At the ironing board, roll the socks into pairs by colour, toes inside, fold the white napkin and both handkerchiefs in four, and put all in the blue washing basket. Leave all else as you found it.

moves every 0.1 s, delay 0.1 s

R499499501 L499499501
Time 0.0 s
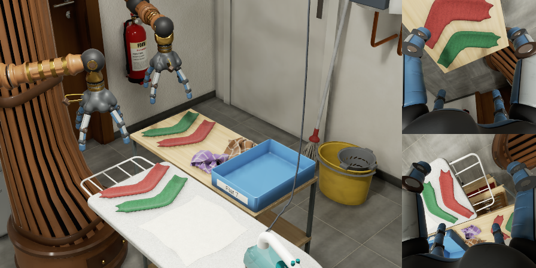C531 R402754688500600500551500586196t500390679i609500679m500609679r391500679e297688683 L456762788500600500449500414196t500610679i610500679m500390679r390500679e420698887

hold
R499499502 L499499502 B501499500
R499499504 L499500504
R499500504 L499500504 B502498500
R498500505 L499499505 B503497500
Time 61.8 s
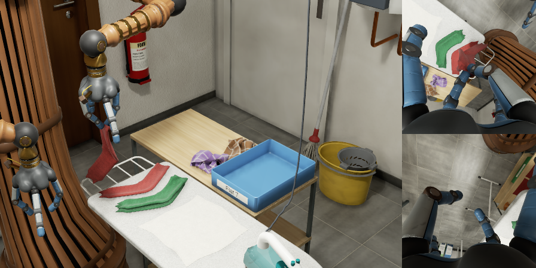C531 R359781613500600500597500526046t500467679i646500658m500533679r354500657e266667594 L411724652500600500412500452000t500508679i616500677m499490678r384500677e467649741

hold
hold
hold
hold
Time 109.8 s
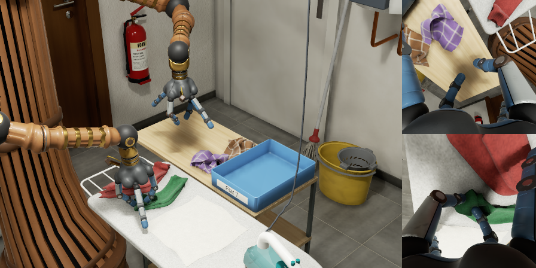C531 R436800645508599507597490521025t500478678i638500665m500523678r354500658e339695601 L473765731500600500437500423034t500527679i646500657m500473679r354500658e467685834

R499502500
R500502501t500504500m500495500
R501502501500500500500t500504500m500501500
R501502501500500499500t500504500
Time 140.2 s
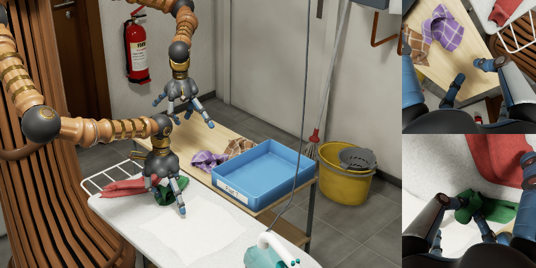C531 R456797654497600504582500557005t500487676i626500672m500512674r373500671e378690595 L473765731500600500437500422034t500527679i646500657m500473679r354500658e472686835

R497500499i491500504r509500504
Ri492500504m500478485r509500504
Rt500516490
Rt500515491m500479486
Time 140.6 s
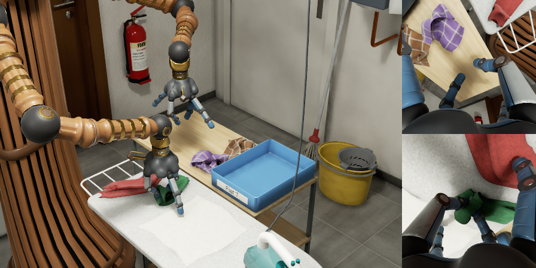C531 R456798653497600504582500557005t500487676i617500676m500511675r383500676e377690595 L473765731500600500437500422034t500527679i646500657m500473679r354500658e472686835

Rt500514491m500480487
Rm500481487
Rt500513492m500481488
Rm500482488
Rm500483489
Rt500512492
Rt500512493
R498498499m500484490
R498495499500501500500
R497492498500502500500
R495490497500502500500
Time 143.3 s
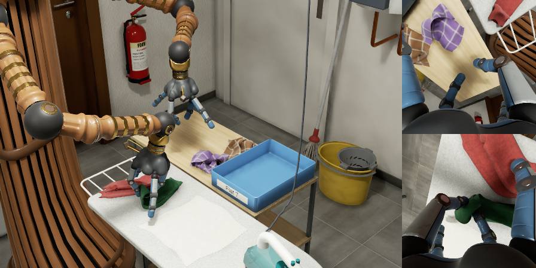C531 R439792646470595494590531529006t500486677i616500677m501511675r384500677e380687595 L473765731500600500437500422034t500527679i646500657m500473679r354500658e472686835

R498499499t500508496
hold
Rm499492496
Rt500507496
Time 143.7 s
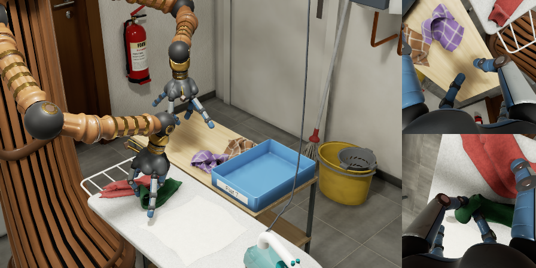C531 R439792646470595494590531529007t500486678i616500677m500512676r384500677e380687595 L473765731500600500437500422034t500527679i646500657m500473679r354500658e472686835

hold
Rm500493496
Rt500506497m500494497
hold
Rt500505497m499495497
hold
Rm499495498
hold
R499500500500500501500
R499501500499500502500m500495497
R500502500498499504500t500505498m500496498
R501503500498499507500t500504498
R502504501497499509500i501500500r499500500
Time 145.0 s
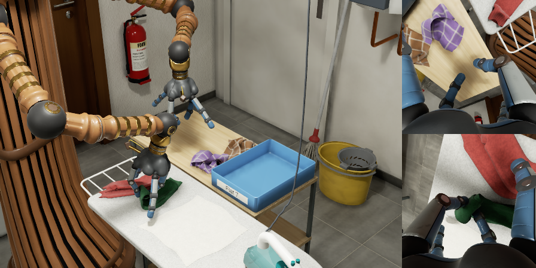C531 R439792646465593492589536530007t500486678i616500677m500512676r384500677e385688598 L473765731500600500437500422034t500527679i646500657m500473679r354500658e472686835

R503504502497499510500t500504498i502500499m500497499r498500499
R503505502496499511500t500503498i504500498m500498499r496500499
R503505501496498511500i505500497r495500498
R503505501496498510500t500503499i506500497m500499500r493500497
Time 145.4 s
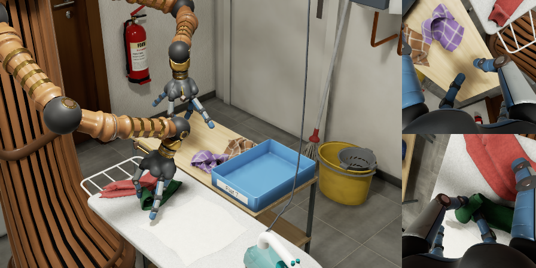C531 R441795646450586487581551529007t500486678i618500676m500512677r381500676e395690609 L473765731500600500437500422034t500527679i646500657m500473679r354500658e472686835

R504505502496498509500t500503499i507500496r494500496
R504505502496497508500i506500497r494500497
R504505502497497507500i505500497r495500497
R502503501498498505500t500502499i505500497m500499499r495500497
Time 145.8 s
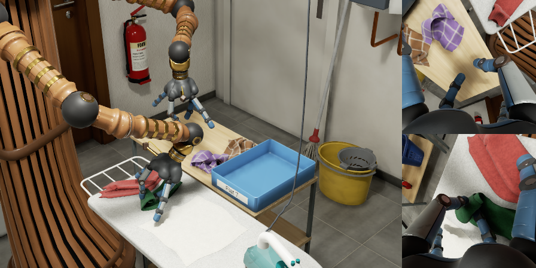C531 R443797647439577481572564529008t500486678i626500672m500513677r374500672e404692621 L473765731500600500437500422034t500527679i646500657m500473679r354500658e472686835

R501502501498499502500t500501500i506500496m499500500r494500496
Ri507500495r493500495
Ri508500495m500501501r492500495
Rt500501499i507500495r493500495
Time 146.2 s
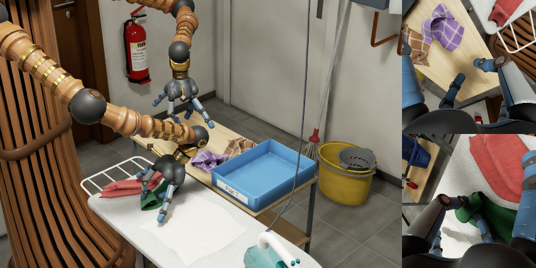C531 R444798647437574479569567528009t500485679i633500667m500514678r367500667e406693624 L473765731500600500437500422034t500527679i646500657m500473679r354500658e472686834

R499499500500500500500i506500496r494500496
Ri504500497r496500497
Ri504500497r497500497
Rt500501500r498500498
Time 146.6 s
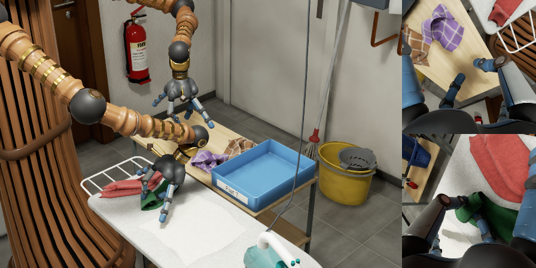C531 R444797647437574479569567528010t500485679i640500663m500514678r360500662e406693624 L473765731500600500437500422034t500527679i646500657m500473679r354500658e472686835

Ri502500498m500501500r498500498
R499499499501500499500t500495500i502500498m500507501r497500498e502497500
R499498500502500497500t500485500i503500497m500516501r497500497e500495495
R500497500502500494500t500483500i504500497m500520501r497500497
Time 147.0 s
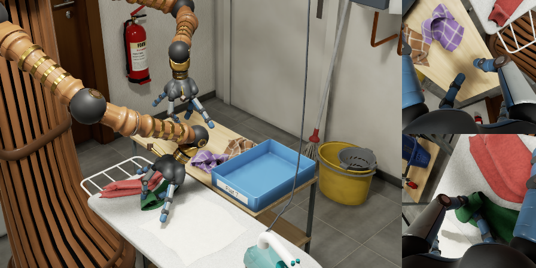C531 R444797647437575479570566529014t500483679i642500660m500516678r357500660e405691623 L473765731500600500437500422034t500527679i646500657m500473679r354500658e472686835

R501497500503500492500t500485500m500520501
R502496500504501490500m500519502
R502496501505501489500t500496500m500517503
R502497501505501489500m500514503
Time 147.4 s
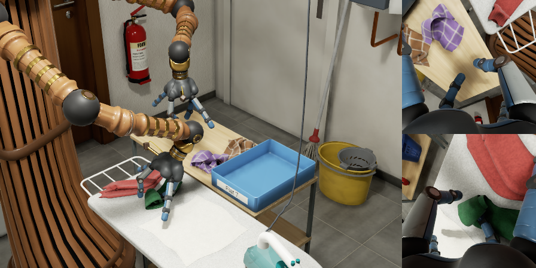C531 R445796647448584483578555531048t500465679i646500657m500532677r355500657e399689613 L473765731500600500437500423034t500527679i646500657m500473679r354500658e472686835

R501497501505501489500m500511503
R500495500505500489500
R499495499505500489500m500505502
R498494499505500489500m500500501
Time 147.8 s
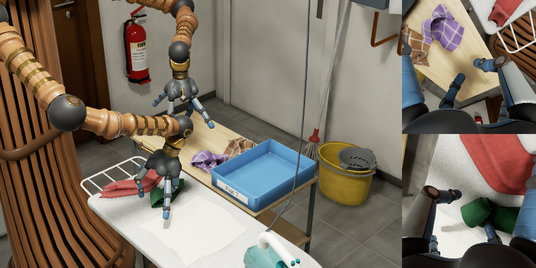C531 R447795648463592489586538534060t500464679i646500658m500544680r355500657e390688603 L473765731500600500437500422034t500527679i646500657m500473679r354500658e472686835

R497494500504500489500m500494499e479496480
R497494499504500489500m500492499
R498493499504499490500m500493499
R497493499504499492500
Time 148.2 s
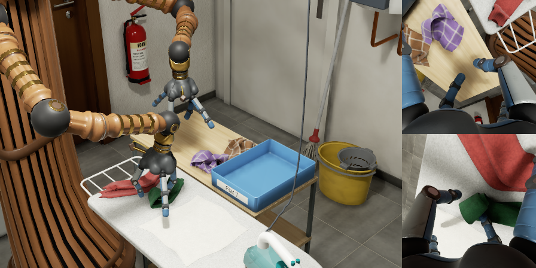C531 R447793648479598495591521536055t500464679i646500658m500539679r355500657e380687595 L473765731500600500437500422034t500527679i646500657m500473679r354500658e472686835

R496494499504500493500
R497495499503500494500
R496495499502499495500
R497496500502499496500
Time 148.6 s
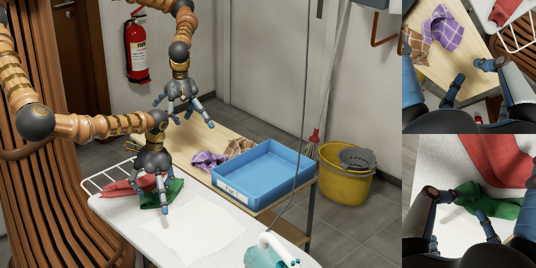C531 R446790648489599499592510538052t500464679i646500658m500536679r355500657e373687590 L473765731500600500437500422034t500527679i646500657m500473679r354500658e472686835

R497498500501500498500
R498499500
hold
hold
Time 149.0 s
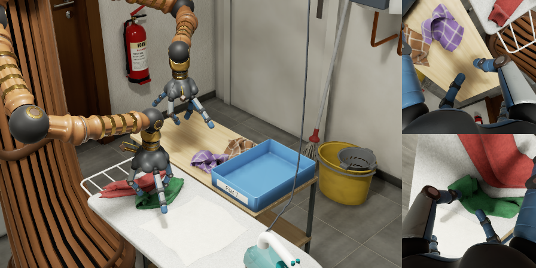C531 R446790648492600500592507538052t500464679i646500658m500536679r355500657e371687589 L473765731500600500437500422034t500527679i646500657m500473679r354500658e472686835

hold
hold
hold
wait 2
R496499500501501499500t500502500m500498500
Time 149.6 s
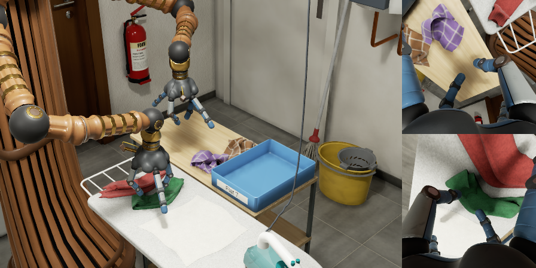C531 R446790648492600500592507538052t500464679i646500658m500536679r355500657e371687589 L473765731500600500437500422034t500527679i646500657m500473679r354500658e472686835

R493499499501502498500t500508500m500492500
R488500498501504497500t500509500m500491500
R483500497501506497500t500507497i498500502m500490496r501500502
R480500497502507496500t500502500i500500499m500497500r499500500e475504491
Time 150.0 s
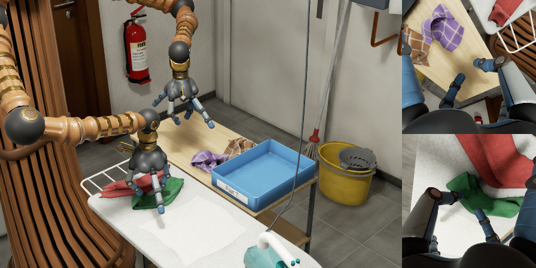C531 R443790648495600502594504534038t500472679i646500658m500529679r354500657e364688587 L473765731500600500437500422034t500527679i646500657m500473679r354500658e472686835

R480501497502508495500t500501499m500498499e472505491
R483502497502509495500t500509496i498500502m500487494r504500503e472507493
R486503498503509496500t500501501i503500497m500499501r501500500
R489505498502506497500t500501500i504500496m500497499
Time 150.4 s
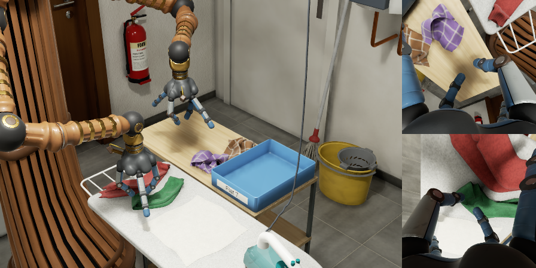C531 R435790646503600505598496522023t500478676i642500662m500520675r357500660e351691583 L473765731500600500437500422034t500527679i646500657m500473679r354500658e472686835

R492507498501504497500t500507497i500500499m500489495r499500499
R495512500501502497500t500499501i504500497m500501501r495500495
R496516501t500505498i502500498m500492497r497500497
R497515500500500499500t500495503i506500494m500509505r494500494
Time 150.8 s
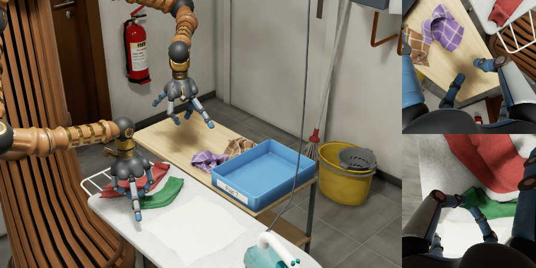C531 R433795646507600507598492516018t500479676i640500663m500517675r360500663e346695584 L473765731500600500437500422034t500527679i646500657m500473679r354500658e472686835

R499512499
R499508500i503500497
R499505501
R499502500i503500497
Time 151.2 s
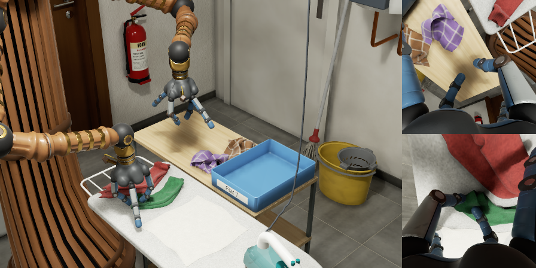C531 R433800646508599507598491516026t500477678i639500663m500522678r360500663e345697585 L473765731500600500437500422034t500527679i646500657m500473679r354500658e472686835

Ri503500497
Rt500499501m500503502
Ri505500496m500504502
Rt500501501i509500492m500501502
Rt500503501m500497501
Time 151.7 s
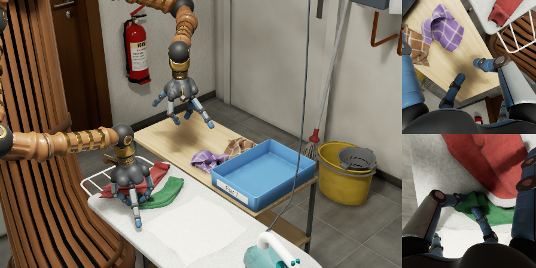C531 R432800646508599507598491516025t500477678i638500664m500522678r360500663e345697585 L473765731500600500437500422034t500527679i646500657m500473679r354500658e472686834

R500502500t500504501
R501503500t500505500m500496500
R502503501500500499500t500505500m500496500
R502503501t500505500m500496500
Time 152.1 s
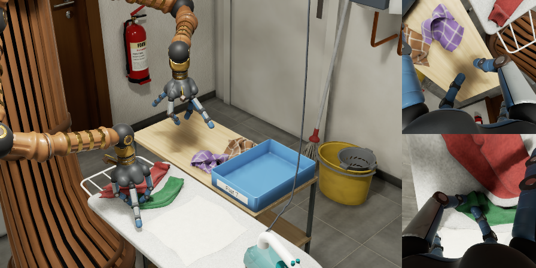C531 R433800646508599507598491516016t500482679i641500662m500518678r360500663e346697585 L473765731500600500437500422034t500527679i646500657m500473679r354500658e472686834

R502502501500501499500t500504500m500497501
R502502500500501498500t500504500m500497501
R502502500501500498500t500505500m500497501
R501502501m500497501
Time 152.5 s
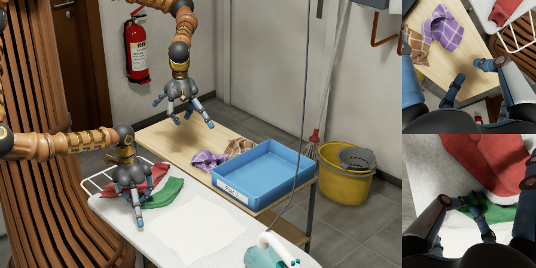C531 R435800646511599507598488516005t500487679i641500662m500512678r360500663e345698585 L473765731500600500437500422034t500527679i646500657m500473679r354500658e472686834

R501503501t500505500m500497501
R501503501t500500499m500496500
R502503500t500507496i504500496m500493496r495500495
R501504500t500517490i501500499m500480487r498500498
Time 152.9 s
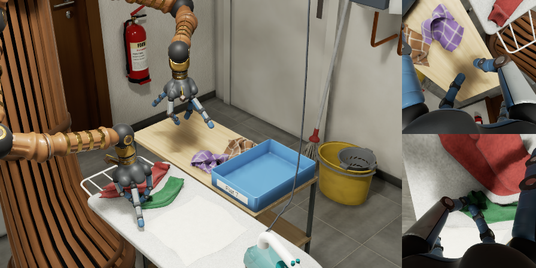C531 R435800647511599507598488516003t500487680i641500662m500510679r360500663e346698586 L473765731500600500437500423034t500527679i646500657m500473679r354500658e472686834

Rt500527484i497500502m500470477r502500501
Rt500528482i494500505m500467475r505500504
R500503501i494500505r505500504
R500501501500500500500i496500503r503500502
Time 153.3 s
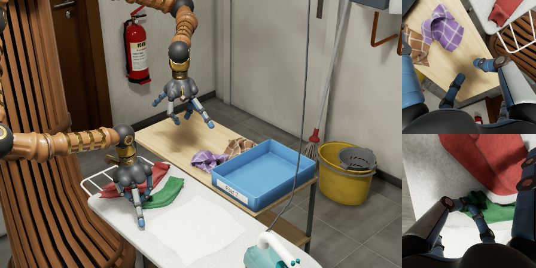C531 R435800646511599507598488516000t500489680i634500667m500509678r367500668e346698586 L473765731500600500437500422034t500527679i646500657m500473679r354500658e472686834

R501498501499500502500i496500502r503500502
R502494500499500505500i497500502
R503491501499499508500i498500501r503500502e525489501
R503489501498499511500i495500503r503500502
